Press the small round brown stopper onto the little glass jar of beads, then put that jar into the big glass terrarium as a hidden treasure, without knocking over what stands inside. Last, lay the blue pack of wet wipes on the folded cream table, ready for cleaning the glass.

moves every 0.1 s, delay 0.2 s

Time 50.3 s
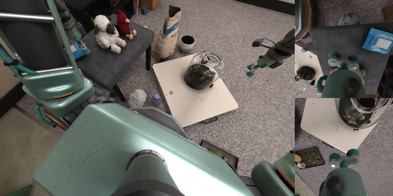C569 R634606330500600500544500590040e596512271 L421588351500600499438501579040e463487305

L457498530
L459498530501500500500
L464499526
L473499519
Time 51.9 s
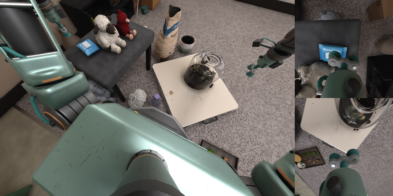C569 R634606330500600500544500590040e596512271 L396587376500600500434500575040e439495321

L512500505500497500500
L506500502
hold
hold
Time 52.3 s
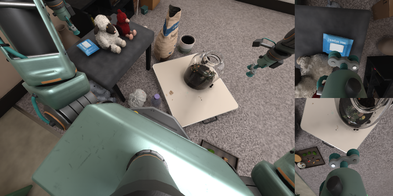C569 R634606330500600500544500590040e596512271 L404587379500600500429500570040e443495321

L500503500
L500508500500499500500
L501517500
L502525501500499500460
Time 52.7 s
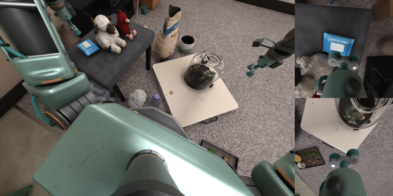C569 R634606330500600500544500590040e596512271 L405588380500600500428500570040e443495321

L502527501500498500500
L501526500
L500519499
L500512500
